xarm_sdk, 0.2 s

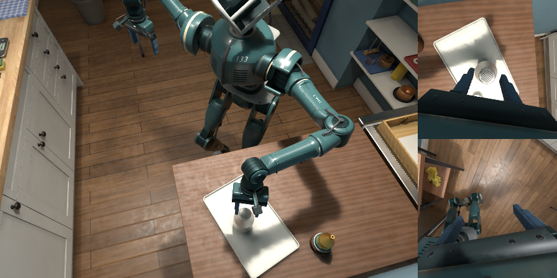R 261 -324 1186, 0 0 -100, 0 -100 0, 110. L 548 375 1009, 26 15 -95, 48 -88 -1, 57. Base. Camera 825 451 1918, -41 -33 -85, -60 80 -3
right.set_servo_cartesian([261.4, -323.9, 1185.8, -180.0, 0.0, 0.0])
right.set_gripper_position(850)
left.set_servo_cartesian([548.0, 375.1, 1008.7, -179.6, -17.5, 28.3])
left.set_gripper_position(440)
base.move(0.0, 0.0, 0.0)

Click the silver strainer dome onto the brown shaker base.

right.set_servo_cartesian([261.4, -324.0, 1185.7, -180.0, 0.0, 0.0])
left.set_servo_cartesian([548.0, 374.9, 1007.8, -179.7, -17.5, 28.3])
base.move(-0.1, -0.1, 0.0)
